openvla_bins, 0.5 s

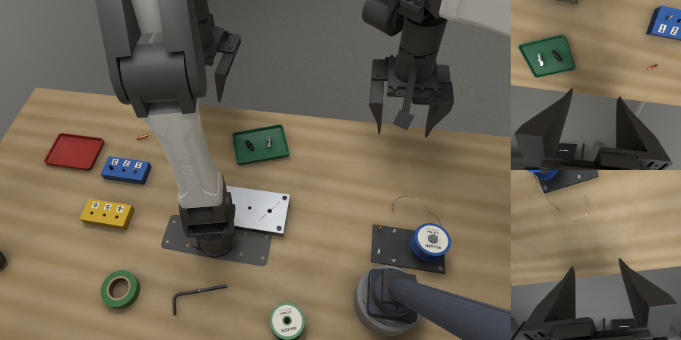R 258 -71 670, 14 58 80, -97 -10 24, 75. L -107 -148 743, 7 54 84, -97 -18 19, 75. Camera 662, -8 -52 -85

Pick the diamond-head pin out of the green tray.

128 128 128 128 128 128 255 149 133 128 144 120 127 197
